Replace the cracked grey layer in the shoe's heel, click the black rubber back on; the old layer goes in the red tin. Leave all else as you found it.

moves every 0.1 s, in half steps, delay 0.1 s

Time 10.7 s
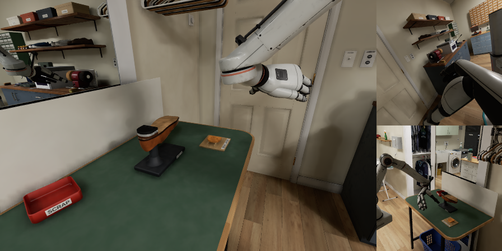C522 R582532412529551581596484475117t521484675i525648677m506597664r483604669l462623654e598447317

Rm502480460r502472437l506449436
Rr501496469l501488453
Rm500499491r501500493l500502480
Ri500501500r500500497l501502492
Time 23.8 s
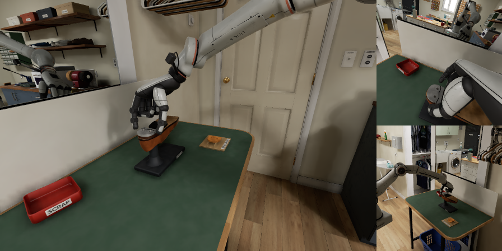C522 R462558389483593469410499544052t522516677i521617678m509562605r486557594l470556585e580468336

R502504499t500512500i500488500
Rt499511500i500488500
Rt499510500i500488500
Rt500500499i500498499
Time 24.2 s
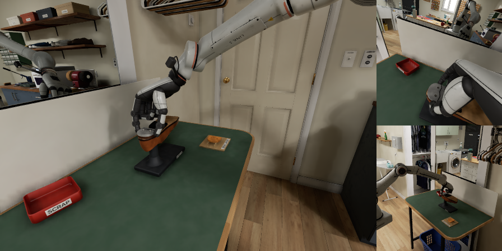C522 R462560389483593469410499544036t521526677i521606678m509562605r486557594l470556585e580469336

Rt501505499i501494499m500500498r500500498l500500498
Rt501510498i501489498m500500495r500500496l501500496
Rt501512498i501488498r500500496l501501496
Rt501514498i501487498m500500495r500500496l501501496
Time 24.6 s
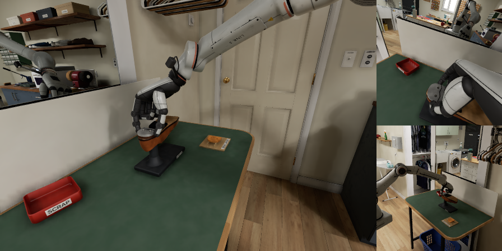C522 R462560389483593469410499544036t521526677i521604678m509562601r486557591l470556582e580469336

Rm500500496r500500496l501501496
Rm500500496r500501496
Ri502487498m500500496r500501496l500501497
Rm500500496r500501496l500501497
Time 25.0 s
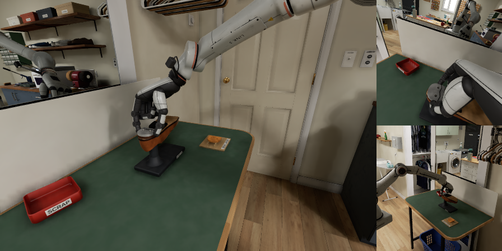C522 R462560389483593469410499544035t522526677i521604678m509562596r486557586l470557577e580469336

R503496498m500500496r500501496l500501497
R503488498m500501496r500501497l500501497
R502478499
R498464497m500502498r499502498l500501499
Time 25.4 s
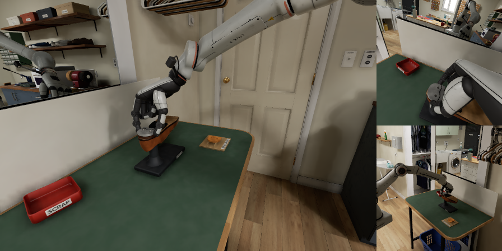C522 R462559389483593469410499544036t522527677i522604678m509563591r486558581l469559573e580468335

R488456491503498501500
R460468470514490504500
R433488451524484505500
R417506439526480506500
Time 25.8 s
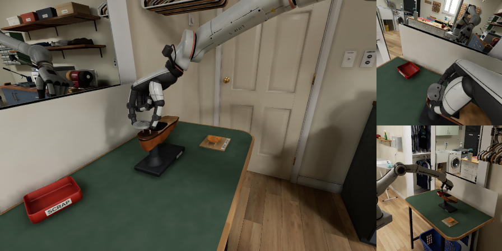C522 R456552386483595474408494539037t522526677i522604678m509564589r486560580l469559572e577468332

R415514440527480507500
R415526440528480509500
R416534442531482510500
R420542444528482509500
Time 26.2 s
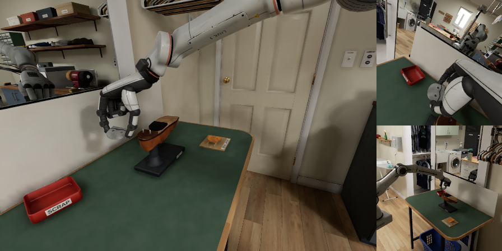C522 R437557374482598491404484523037t522526677i522604678m509564589r486560580l469560572e568475327

R421542442528480509500
R419544443529480511500
R420544444529482511500
R420546444528482509500
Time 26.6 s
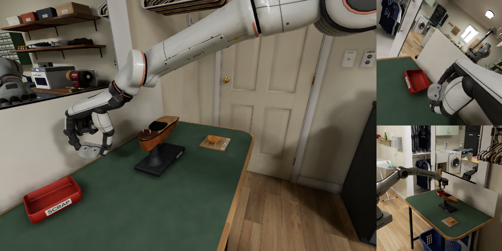C522 R419566363476597509403476504037t522526677i522604678m509564589r486560580l469560572e558487322

R419548443528480509500
R420548444528480509500
R431544452527482510500
R453536467517488509500
